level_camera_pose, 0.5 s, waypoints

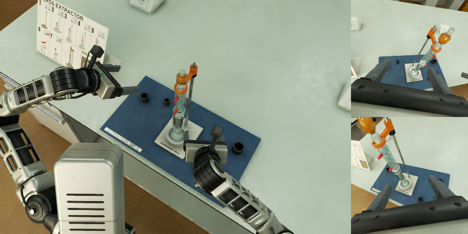R 107 804 372, 3 62 79, 100 0 -4, 90. L -133 725 526, 61 62 50, 64 0 -77, 90. Camera 1193, 2 88 48, 100 -3 0
R527701343503562579600500496090 L467681381561562550564500423090

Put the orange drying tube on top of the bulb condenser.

L466681382560562550564500423090
